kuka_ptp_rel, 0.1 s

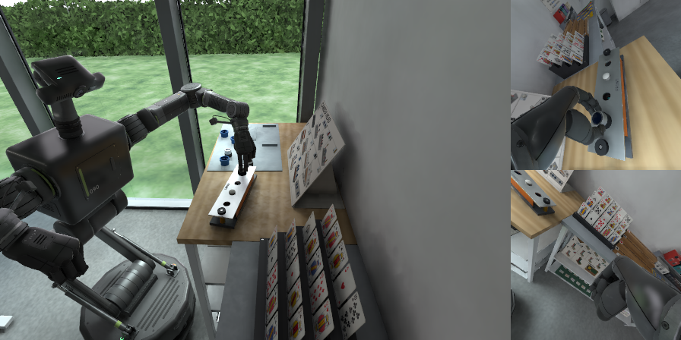R joints 121 93 -78 137 -82 80 -152, 344 -307 167, 0 0 -100, 94 33 0, 0, tips 21 44 80, 17 48 125, 6 43 74, -10 40 66, -22 39 59. L joints 129 73 -116 103 118 -58 -34, 480 308 89, -1 0 -100, -55 84 1, 24, tips 15 -28 124, 23 -67 125, 6 -66 125, -10 -43 56, -22 -42 51. Torso joints 182. Base. Camera 837 -506 654, -29 78 -55, 94 33 -3

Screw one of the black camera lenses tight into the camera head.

R: PTP_REL {A1 -0.05, A2 0.03, A3 -0.05, A4 0.03, A5 -0.05, A6 -0.06, A7 0.00}
L: PTP_REL {A1 -1.82, A2 -3.06, A3 0.74, A4 -4.75, A5 4.64, A6 -5.81, A7 -11.73}
L: GRIP(8.9)
